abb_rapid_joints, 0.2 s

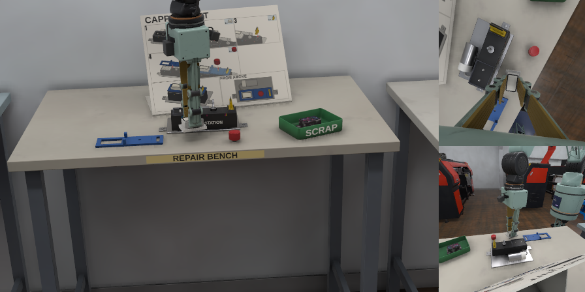R joints -31 52 100 0 28 14, 719 417 69, 1 1 -100, 29 -96 0, 30. Torso joints 258. Camera 725 -1383 702, 3 93 -37, 100 -5 -4
MoveAbsJ [-31.2,52.1,99.6,0.1,27.8,14.4], vmax, fine, tool0;
g_MoveTo 30.5;
Set_torso [258.4];

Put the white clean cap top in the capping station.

MoveAbsJ [-33.7,50.6,97.1,-0.5,32.4,26.4], vmax, fine, tool0;
g_MoveTo 0.0;
